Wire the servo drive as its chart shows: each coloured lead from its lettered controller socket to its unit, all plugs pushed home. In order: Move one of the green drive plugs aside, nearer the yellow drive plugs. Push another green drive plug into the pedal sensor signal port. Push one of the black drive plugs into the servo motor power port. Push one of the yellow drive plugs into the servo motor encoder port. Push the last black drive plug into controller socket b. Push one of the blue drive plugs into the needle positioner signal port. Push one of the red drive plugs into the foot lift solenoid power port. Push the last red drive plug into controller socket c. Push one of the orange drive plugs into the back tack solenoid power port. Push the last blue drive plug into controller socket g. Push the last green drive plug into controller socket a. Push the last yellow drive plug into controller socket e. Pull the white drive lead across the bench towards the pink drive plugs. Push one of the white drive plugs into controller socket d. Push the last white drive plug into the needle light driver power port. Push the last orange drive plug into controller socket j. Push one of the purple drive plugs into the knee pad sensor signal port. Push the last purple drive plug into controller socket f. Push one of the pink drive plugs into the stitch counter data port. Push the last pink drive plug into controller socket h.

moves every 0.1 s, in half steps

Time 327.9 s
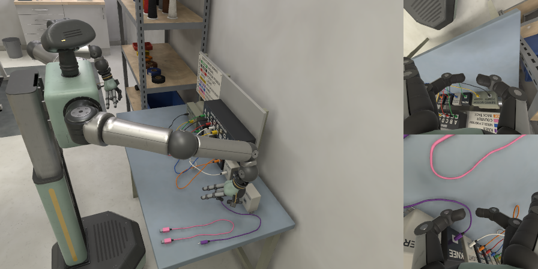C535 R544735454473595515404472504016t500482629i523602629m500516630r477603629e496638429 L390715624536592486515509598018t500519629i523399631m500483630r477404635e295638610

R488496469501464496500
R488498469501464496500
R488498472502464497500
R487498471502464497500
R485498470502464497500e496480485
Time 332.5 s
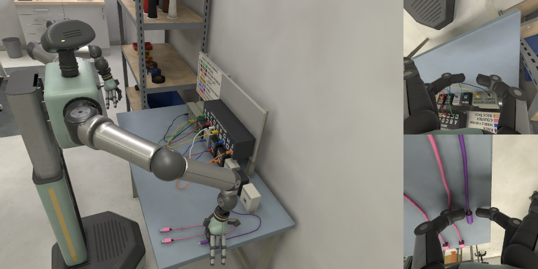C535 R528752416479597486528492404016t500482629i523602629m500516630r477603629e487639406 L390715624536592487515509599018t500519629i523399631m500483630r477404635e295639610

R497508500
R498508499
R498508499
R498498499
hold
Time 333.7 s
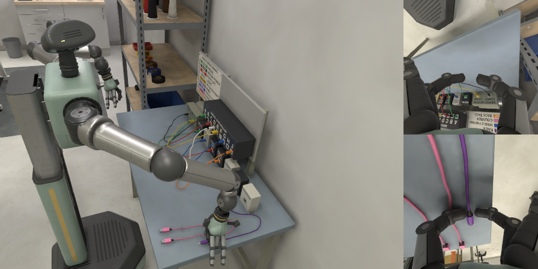C535 R528753416479597486528493404011t500485629i523602629m500513630r477603629e487640406 L390715624536592486515509599018t500519629i523399631m500483630r477404635e295639610

Rt500505500m500495500
Rm500495500
Rt500504500m500495500
Rt500504499m500495500
Rt500502498i500500501m500496498
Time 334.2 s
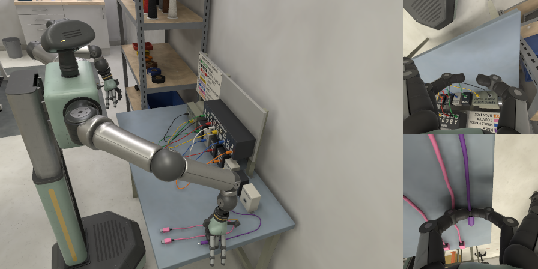C535 R528753416479597486528493404002t500488630i523602629m500508631r477603629e487640406 L390715624536592486515509599018t500519629i523399631m500483630r477404635e295639610

Rt500508495i500497503m500488492r500497502
Rt500513491i500494505m500481486r500494505
Rt500514491i500494505m500479485r500494505
R500498500i500494505r500494505
Ri500494505r500494505
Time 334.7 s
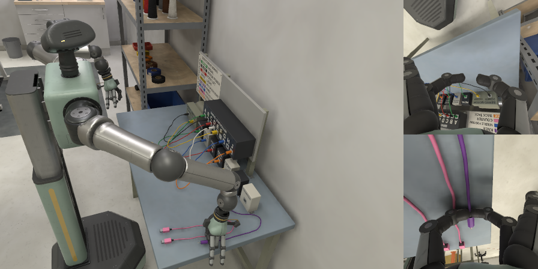C535 R528753416479597486528492404000t500490628i523596635m500507630r477596635e487640406 L390715624536592486515509599018t500519629i523399631m500483630r477404635e295639610

Ri500493505r500493505
Ri500493505r500493505
Ri500508494r500506495
Rr500507494
Ri500508493
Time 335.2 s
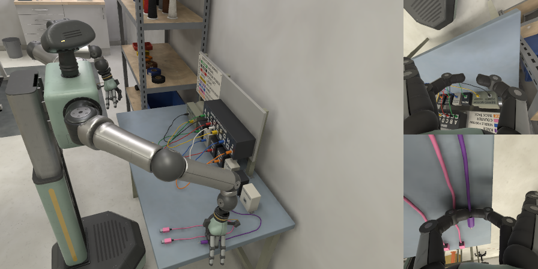C535 R528753416479597486528492404000t500490629i523599633m500507630r477596635e487640406 L390715624536592486515509599018t500519629i523399631m500483630r477404635e295639610

Ri500506495r500509493
Ri500504496
hold
hold
hold
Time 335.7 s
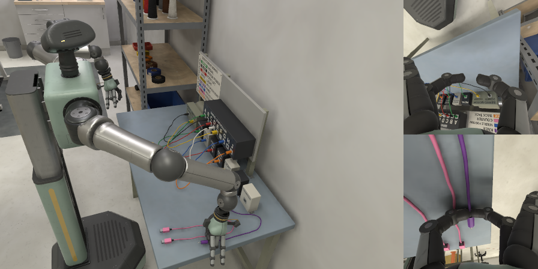C535 R528753416479597486528492404000t500490629i523599632m500507630r477603629e487640406 L390715624536592486515509599018t500519629i523399631m500483630r477404635e295639610

hold
hold
R498474499
R497448500500502500500
R493432507498508499500
R489428512498518499500
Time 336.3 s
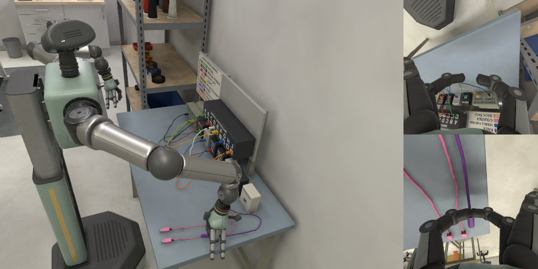C535 R527742417479597487523492403000t500490629i523599633m500507630r477603629e485636403 L390715624536592486515509599018t500519629i523399631m500483630r477404635e295639610

R486436520501528498500
R483448527501534498500
R480458532500536500500
R478462538500536500500
R475466541501536498500
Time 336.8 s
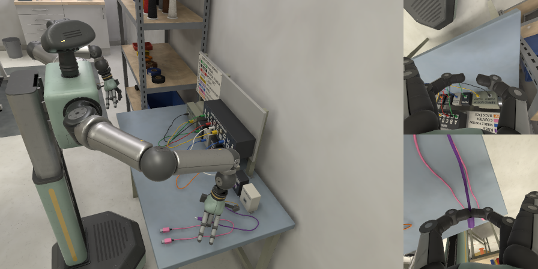C535 R523729426477597494491492401000t500490629i523599633m500507630r477603629e481632398 L390715624536592486515509599018t500519629i523399631m500483630r477404635e295639610

R475472539501534498500
R484484523500520500500
R494494508
hold
R498498499502500501500
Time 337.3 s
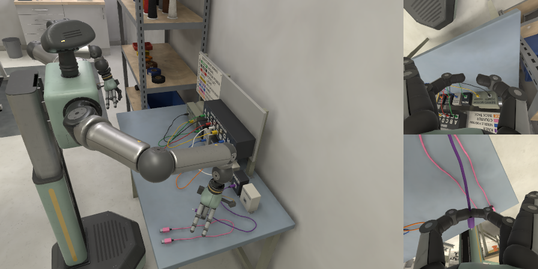C535 R520727430477597497479492403000t500490629i523599633m500507630r477603629e480631396 L390715624536592486515509599018t500519629i523399631m500483630r477404635e295639610

R498498499
hold
R496498502500502500500
R488490521498516499500e499482502
R479480539498530499500e497478500
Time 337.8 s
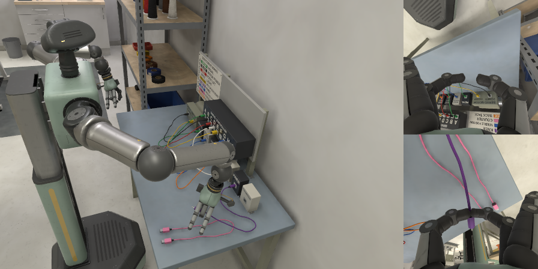C535 R518725433477597499470492405000t500490628i523599633m500507630r477603629e479630396 L390715624536592487515509599018t500519629i523399631m500483630r477404635e295639610

R476474547501536498500e495490497
R473478547501536498500e493496493
R475478549500536497500
R478478548500536500500
R478478548500536500500
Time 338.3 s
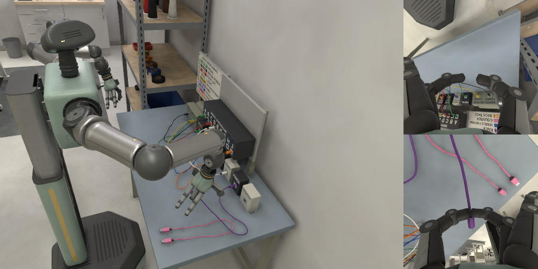C535 R512719447479598506440492421000t500490628i523599633m500507630r477603629e478628394 L390715624536592487515509599018t500519629i523399631m500483630r477404635e295639610

R478480551500536500500e500488503
R478480551501536498500e501484506
R481480550498536499500e504490505
R481482550498536499500e506492509
R482482553500536500500
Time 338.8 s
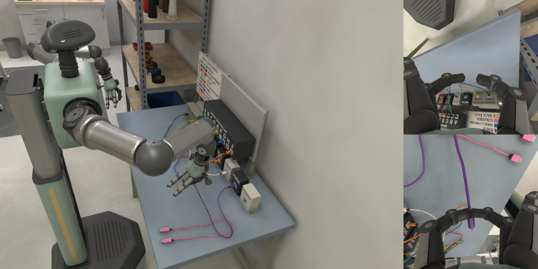C535 R507714462484598511416492446000t500490628i523599633m500507630r477603629e478625396 L390715624536592486515509599018t500519629i523399631m500483630r477404635e295639610

R483480552500536500500
R482482549500536500500
R483482552500536500500
R483482552500536500500
R483482552498536499500
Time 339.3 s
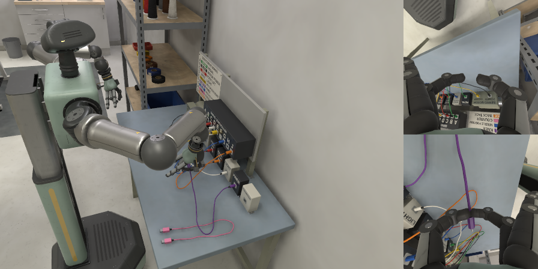C535 R503710476488598514403492478000t500490628i523599633m500507630r477603629e481623400 L390715624536592486515509599018t500519629i523399631m500483630r477404635e295639610

R483482552498536499500
R484482553500536500500e515482530
R486484554500536500500
R490484555499536502500
R493484554499536502500
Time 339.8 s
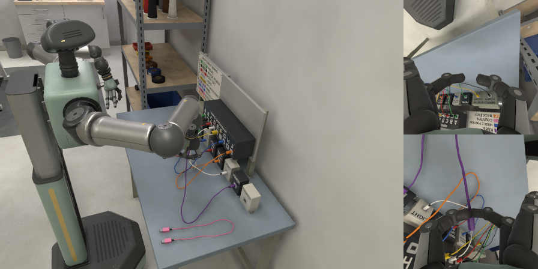C535 R500705491494599516401492513000t500490628i523599633m500506630r477603629e486620409 L390715624536592486515509599018t500519629i523399631m500483630r477404635e295639610

R498486555500536500500
R500488554500536500500
R505488555500536500500
R510488554500536500500
R514492552499536502500
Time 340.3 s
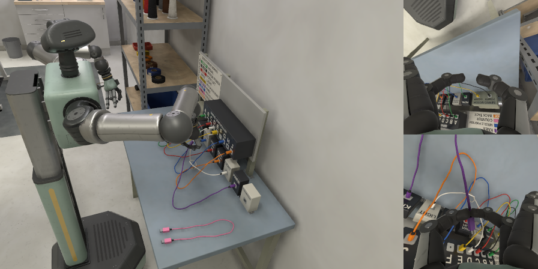C535 R502702507499599516411492546000t500490628i523599633m500506630r477603629e491617423 L390715624536592486515509598018t500519629i523399631m500483630r477404635e295639610

R517492552499536502500
R521494550500536500500e511492557
R524498549500536500500e506482556
R528500547502536501500e502478558
R530502544502536501500
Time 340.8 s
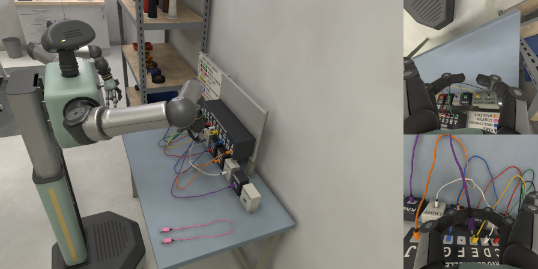C535 R509702521503599514433491573000t500490629i523599633m500506630r477603629e494614439 L390715624536592486515509598018t500519629i523399631m500483630r477404635e295639610

R535508540500536500500
R538514537499534502500
R538518532499534502500
R539520525500532500500
R539522518501522498500
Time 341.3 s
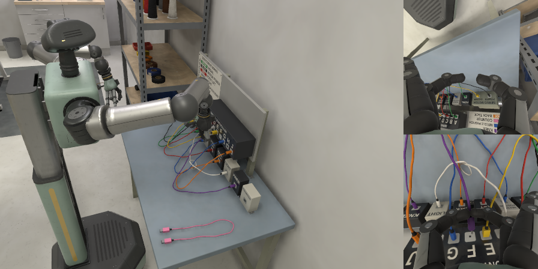C535 R519706530506599512457492590000t500490629i523599633m500506630r477603629e495617453 L390715624536592486515509598018t500519629i523399631m500483630r477404635e295639610

R535522513
R521514505500502500500
R507504500
R500498497501500498500
hold
